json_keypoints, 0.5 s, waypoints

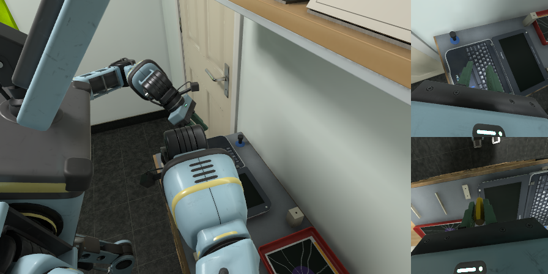R 363 -150 150, 0 1 -100, -5 100 1, 19. L 486 127 146, 54 -33 -77, -52 -86 0, 31. Base. Camera 290 -484 663, 24 72 -65, 94 -35 -3
{"right": {"points": [363.1, -151.5, 270.5, 364.4, -169.7, 150.3, 362.3, -131.0, 150.6]}, "left": {"points": [421.0, 167.0, 238.8, 473.2, 105.5, 146.4, 499.6, 149.2, 146.3]}, "base": [0.0, 0.0, 0.000]}

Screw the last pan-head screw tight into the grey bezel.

{"right": {"points": [360.4, -152.2, 269.1, 363.8, -160.2, 149.0, 357.0, -141.4, 149.3]}, "left": {"points": [421.3, 166.6, 238.8, 473.5, 105.2, 146.3, 499.8, 148.8, 146.2]}, "base": [0.1, 0.1, 0.000]}
